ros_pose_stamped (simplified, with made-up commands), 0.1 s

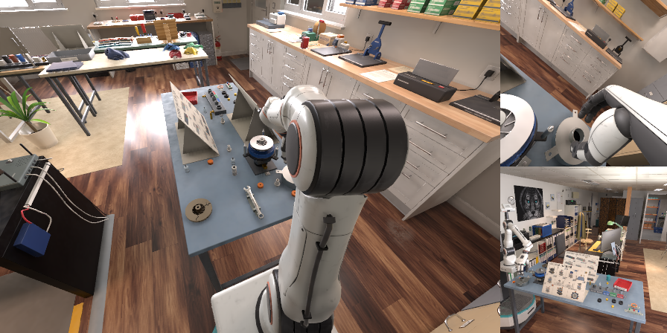R 524 -285 127, 0 -1 -100, 10 -100 1, 55, tips 21 28 177, 33 104 178, 9 105 178, -14 57 94, -30 55 85. Base. Head -22 45. Camera 17 125 689, 66 -27 -71, -37 -93 0
pose: {position: {x: 0.5236, y: -0.2852, z: 0.1275}, orientation: {x: 0.999, y: 0.049, z: 0.001, w: 0.004}}
gripper: {position: 0.0549}
thumb: {thumb_x: 0.0211, thumb_y: 0.0285, thumb_z: 0.1766}
index: {index_x: 0.0334, index_y: 0.1045, index_z: 0.1784}
middle: {middle_x: 0.0090, middle_y: 0.1048, middle_z: 0.1778}
ring: {ring_x: -0.0139, ring_y: 0.0571, ring_z: 0.0940}
little: {little_x: -0.0304, little_y: 0.0553, little_z: 0.0846}
base: {forward: 0.0000, left: 0.0000, turn_left: 0.000}
head: {pan: -0.384, tilt: 0.782}

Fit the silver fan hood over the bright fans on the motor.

pose: {position: {x: 0.5100, y: -0.2943, z: 0.1112}, orientation: {x: 1.000, y: 0.023, z: 0.001, w: 0.004}}
thumb: {thumb_x: 0.0208, thumb_y: 0.0285, thumb_z: 0.1768}
index: {index_x: 0.0333, index_y: 0.1047, index_z: 0.1784}
middle: {middle_x: 0.0090, middle_y: 0.1049, middle_z: 0.1777}
ring: {ring_x: -0.0140, ring_y: 0.0571, ring_z: 0.0942}
little: {little_x: -0.0301, little_y: 0.0555, little_z: 0.0849}
base: {forward: 0.0000, left: 0.0001, turn_left: 0.000}
